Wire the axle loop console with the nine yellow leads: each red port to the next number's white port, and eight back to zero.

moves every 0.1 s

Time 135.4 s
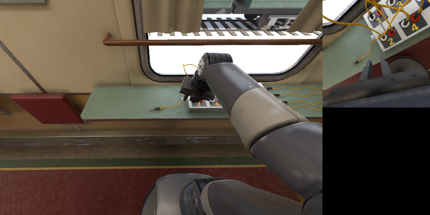C550 R531601348492592539596517479026e540527245 E500550

R484501505488510511500
R486501505488510511500
R487501505488511511500
R487500504489511511500
R487500504489510511500
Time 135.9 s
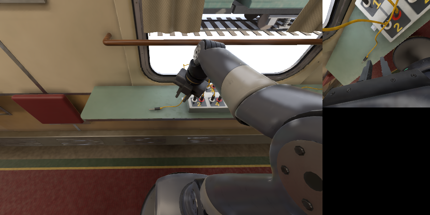C550 R522602351478596520583529453026e539525257 E500550

R487500504489510511500
R487501504488510511500
R487501504488510511500
R488501504488511511500
R489501503489511511500
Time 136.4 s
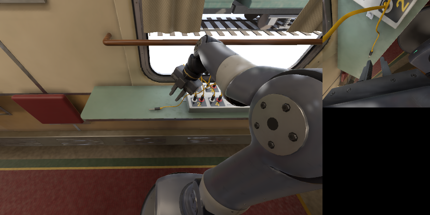C550 R515602353463593506568531434026e539526269 E500550

R491502504489510511500
R495505505489510510500
R499508505488510510500
R501509505489510511500
R502509505489511511500
